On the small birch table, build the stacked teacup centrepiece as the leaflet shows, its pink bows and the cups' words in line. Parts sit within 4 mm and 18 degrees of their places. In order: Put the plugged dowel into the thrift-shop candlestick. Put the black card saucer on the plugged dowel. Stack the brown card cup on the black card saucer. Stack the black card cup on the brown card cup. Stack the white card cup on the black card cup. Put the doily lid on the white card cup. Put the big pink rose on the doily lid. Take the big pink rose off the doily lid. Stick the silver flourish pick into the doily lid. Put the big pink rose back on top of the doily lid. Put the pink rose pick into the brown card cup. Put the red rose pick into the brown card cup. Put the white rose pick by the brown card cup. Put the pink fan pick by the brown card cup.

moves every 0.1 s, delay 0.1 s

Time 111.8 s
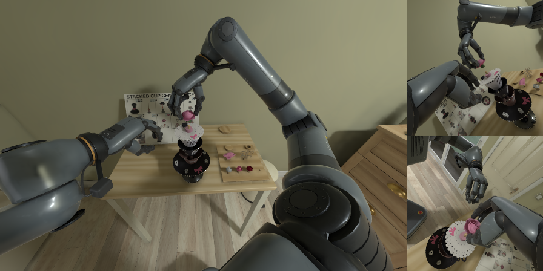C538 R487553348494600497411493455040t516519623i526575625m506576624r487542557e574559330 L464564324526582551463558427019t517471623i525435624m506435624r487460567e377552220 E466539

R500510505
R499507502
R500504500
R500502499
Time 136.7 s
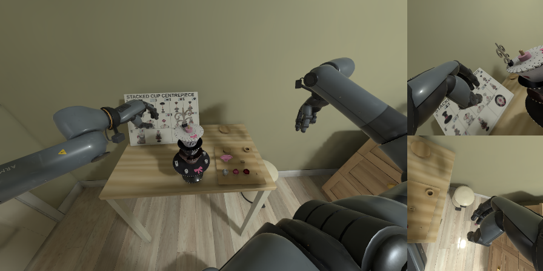C538 R608582365489588453543547577029t516524623i526570625m506570625r487540567e614554282 L451569360526582551463557427019t517471623i525435624m506435624r487460567e385548240 E466539

R550511500493509486500
R548511500493509486500
R544510501494508487500
R533508500496505491500
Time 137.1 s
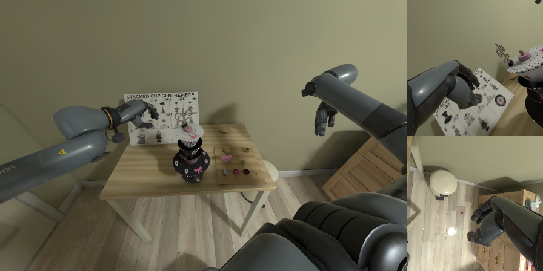C538 R629586365498583445562545565029t516524623i526570625m506570625r487540567e613550286 L451569360526582551463557427019t517471623i525435624m506435624r487460567e384548240 E466539

R521505500498503494500
R510502500499502496500
hold
hold
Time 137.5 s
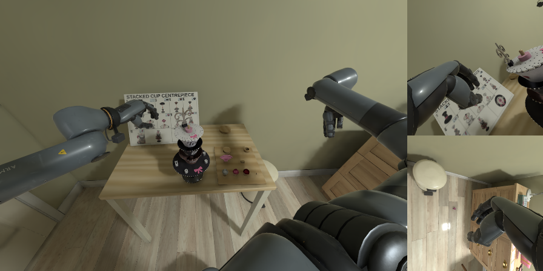C538 R635588364501582443566543562029t516524623i526570625m506570625r487540567e612549287 L451569360526582551463557427019t517471623i525435624m506435624r487460567e385548240 E466539

hold
hold
R493502501502500500500t501498500i500501500m500501500 L498494496500499500500
R483504501504500501500t501497500i500503500m500503500 L496487490500497500500
R469506502507501502500t500496500i500503500m500503500 L492476482500495500500
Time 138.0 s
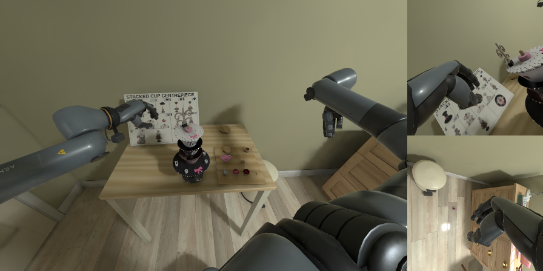C538 R633589365501583445566541563031t517523623i526570625m506571625r487540567e613550285 L451567359525582551464557426019t517471623i525435624m506435624r487460567e384548238 E466539

R458509503510502502500 L488467476500494500500
R451511504512502503500t500496500i500504500m500504500 L486461472500493500500
R449512504513502503500i500503500m500502500e503513490 L486460471500492500500
R448513504513503503500t500495500i501505500m500505500e502509493 L486459470500492500500
